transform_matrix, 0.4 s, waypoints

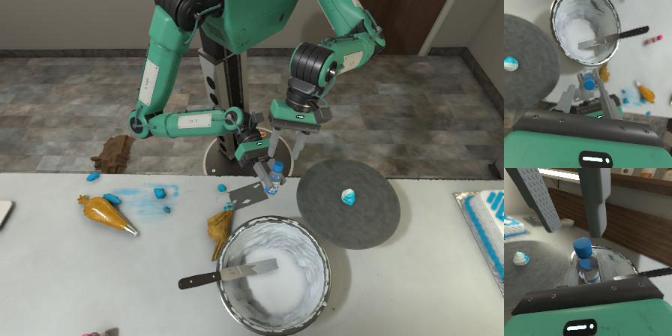R 531 -354 252, 95 -25 -16, -18 -91 38, 33. L 516 -315 325, 10 -42 -90, -63 -73 27, 50. Camera 758 -627 843, -42 36 -83, 68 73 -3
right matrix: 0.241 -0.177 0.954 0.531 0.337 -0.907 -0.253 -0.354 0.910 0.382 -0.159 0.252; gripper: 0.033
left matrix: 0.772 -0.628 0.097 0.516 -0.542 -0.731 -0.416 -0.315 0.332 0.269 -0.904 0.325; gripper: 0.050

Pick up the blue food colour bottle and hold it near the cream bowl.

right matrix: 0.241 -0.183 0.953 0.531 0.339 -0.904 -0.259 -0.354 0.909 0.386 -0.156 0.252; gripper: 0.026
left matrix: 0.771 -0.629 0.097 0.516 -0.543 -0.730 -0.415 -0.315 0.331 0.267 -0.905 0.325
